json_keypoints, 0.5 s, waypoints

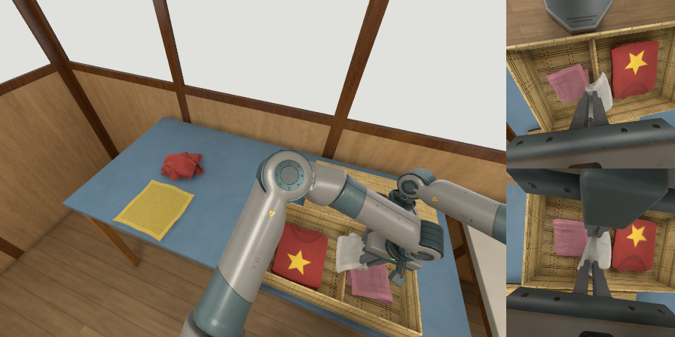R 601 -77 941, -17 13 -98, 1 99 13, 9. L 519 -78 941, 18 13 -98, -1 99 13, 10. Base. Camera 115 144 1658, 64 26 -72, 38 -92 1
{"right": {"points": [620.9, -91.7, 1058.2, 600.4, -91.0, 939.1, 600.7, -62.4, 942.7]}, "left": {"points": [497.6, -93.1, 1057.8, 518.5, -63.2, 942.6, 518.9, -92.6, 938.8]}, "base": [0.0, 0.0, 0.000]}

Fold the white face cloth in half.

{"right": {"points": [604.7, -50.8, 1113.6, 584.1, -56.1, 994.8, 584.1, -31.3, 996.3]}, "left": {"points": [482.1, -51.8, 1113.3, 502.6, -31.5, 996.1, 502.8, -56.6, 994.5]}}
